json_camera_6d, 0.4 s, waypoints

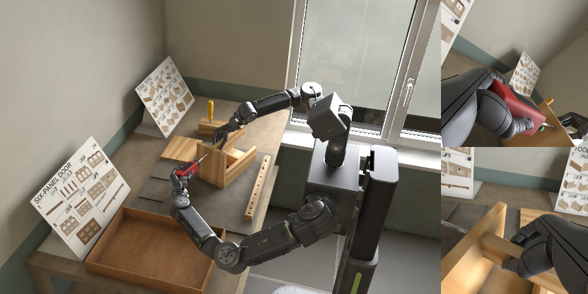R -9 -1 1947, -21 97 13, -83 -25 49, 12, tips 12 26 105, 18 50 105, 4 51 105, -11 51 102, -24 49 91. L -136 95 1784, 55 -48 68, 84 33 -44, 35, tips 16 -15 104, 15 -64 105, 2 -61 105, -11 -59 101, -23 -59 92. Base. Camera 2134, 2 -81 -58
{"right": {"position": [-0.009, -0.001, 1.947], "rotation": [-0.510, 0.006, -0.860, -0.834, -0.247, 0.493], "gripper": 0.012, "thumb": [0.012, 0.026, 0.105], "index": [0.018, 0.050, 0.105], "middle": [0.004, 0.051, 0.105], "ring": [-0.011, 0.051, 0.102], "little": [-0.024, 0.049, 0.091]}, "left": {"position": [-0.136, 0.095, 1.784], "rotation": [0.009, -0.812, -0.584, 0.837, 0.326, -0.440], "gripper": 0.035, "thumb": [0.016, -0.015, 0.104], "index": [0.015, -0.064, 0.105], "middle": [0.002, -0.061, 0.105], "ring": [-0.011, -0.059, 0.101], "little": [-0.023, -0.059, 0.092]}, "base": [0.000, 0.000, 0.000]}

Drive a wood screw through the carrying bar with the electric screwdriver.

{"right": {"position": [-0.011, 0.001, 1.943], "rotation": [-0.514, -0.004, -0.858, -0.832, -0.243, 0.499], "gripper": 0.001, "thumb": [0.019, 0.070, 0.077], "index": [0.016, 0.029, 0.095], "middle": [0.004, 0.039, 0.099], "ring": [-0.011, 0.045, 0.101], "little": [-0.023, 0.047, 0.091]}, "left": {"position": [-0.128, 0.089, 1.790], "rotation": [0.015, -0.805, -0.593, 0.830, 0.340, -0.441], "gripper": 0.020, "thumb": [0.019, -0.063, 0.078], "index": [0.017, -0.037, 0.096], "middle": [0.004, -0.043, 0.099], "ring": [-0.010, -0.053, 0.100], "little": [-0.023, -0.059, 0.092]}, "base": [0.000, 0.000, 0.000]}
